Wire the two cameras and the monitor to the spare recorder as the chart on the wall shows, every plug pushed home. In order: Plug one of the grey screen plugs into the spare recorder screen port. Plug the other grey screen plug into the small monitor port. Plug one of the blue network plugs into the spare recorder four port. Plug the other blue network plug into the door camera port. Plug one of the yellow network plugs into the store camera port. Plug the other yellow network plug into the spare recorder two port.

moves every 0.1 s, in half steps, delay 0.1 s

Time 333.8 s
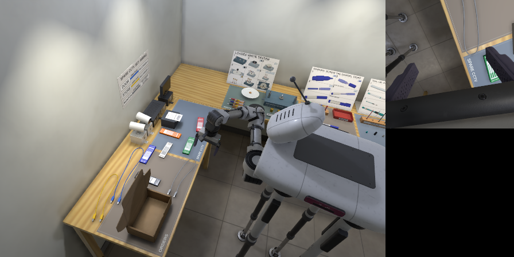C544 R529753462486599495411490544110e604729513

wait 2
R493500500502498503500
R483500498504496507500
R472500496504496511500e490492499
R462498494506494515500e490488499
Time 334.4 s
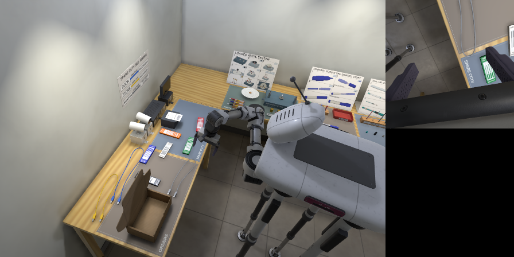C544 R526753462483598497410486542110e604729513

R452496493509490520500e485488497
R441494490512486525500e480488498
R432488486515484530500e476486498
R424482482518480536500e475482496
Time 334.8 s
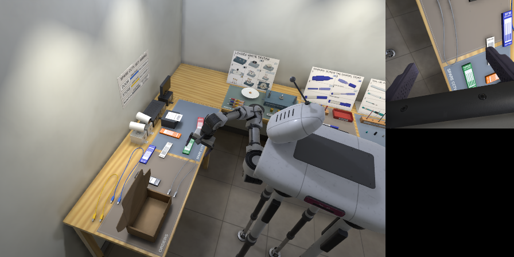C544 R515752460468595502411469533110e600726513

R418474474520474539500e470482497
R413466465524470541500e465480495
R410458453527464547500e463478492
R412448440529458550500e464478491
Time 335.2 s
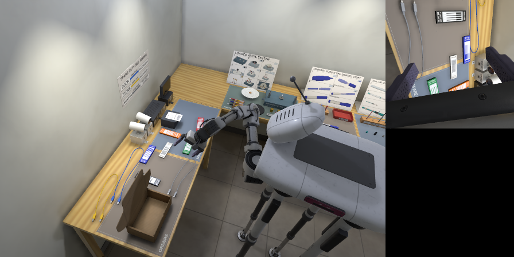C544 R497746454441581507420441509110e593722512

R416436427533454553500e462476490
R424430410537448555500e459478489
R438424393540442557500e458480487
R454420381543440558500e458482487
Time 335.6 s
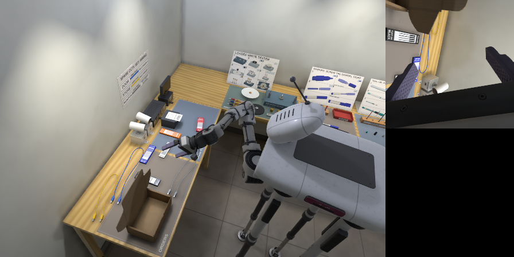C544 R480732437414551498452419466110e585716510

R472420373549438560500e460484486
R491422369553436564500e463490489
R507428373558436568500e465498492
R523436380563440572500e465506495
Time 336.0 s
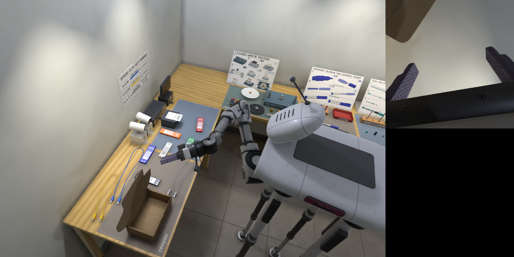C544 R474715410407516468513432428110e576712506

R534444392568446576500
R543456403570450580500
R548470416570456584500
R553486428570460589500
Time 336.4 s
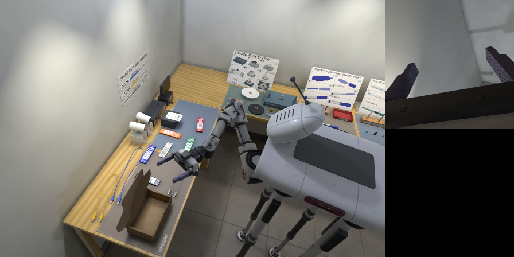C544 R482705388424492435565495424110e569713505

R553500437568464590500
R553518444567468591500
R551534452565470592500
R544550460562472591500
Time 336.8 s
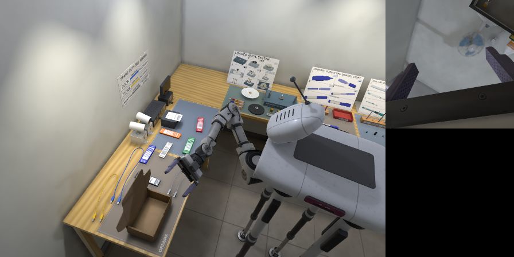C544 R493706375451489413557571459110e563718506

R538560471561474589500
R529570478560474588500
R520576486558476584500e476520498
R512580493555476579500e475522496
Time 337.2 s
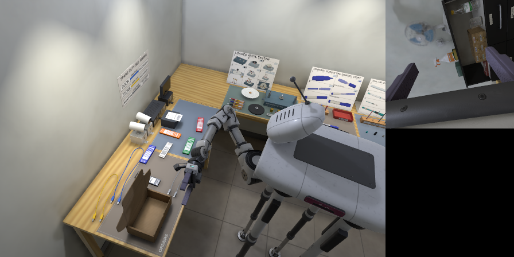C544 R501720369472506404499600506110e557723506

R503580501553476575500
R494580506550478570500
R487576510547480565500e481514495
R483570515544480560500e481518495
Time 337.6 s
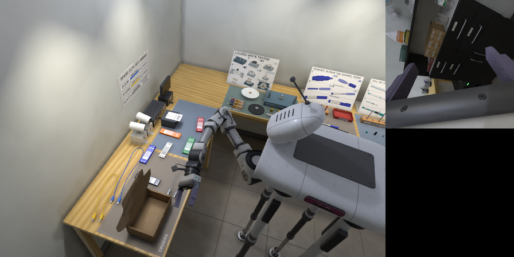C544 R501737369478529407445575537110e552727505

R479564519541480555500e484516496
R477556520538484550500e488508495
R478548518534486543500e488506495
R478542518531488537500e488508495
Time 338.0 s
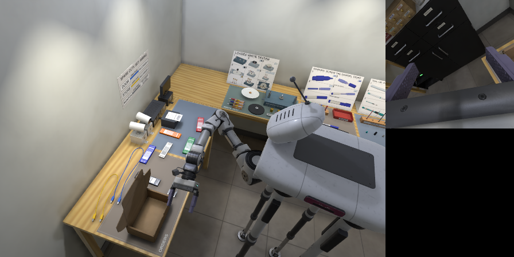C544 R496750373474547415417534544110e549730504

R478536518527488531500e489510497
R481528516523490524500e491506496
R485522514518494519500e494504497
R489516509514496515500e496500498
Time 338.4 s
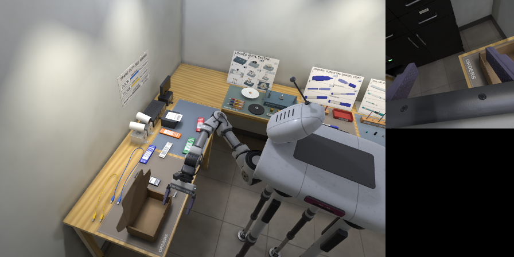C544 R492757376470556423409507540110e546733503

R494508506508498509500e499498498
R497504502
hold
R500500500
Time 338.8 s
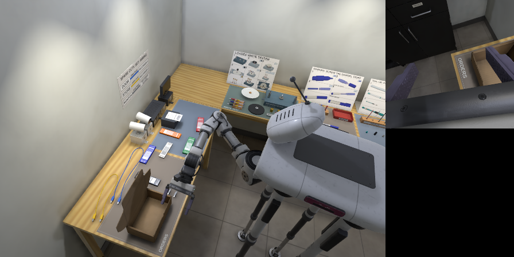C544 R491759377468558425408500539110e546733503

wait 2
B501498500
B503493500
B506487500
B509480500
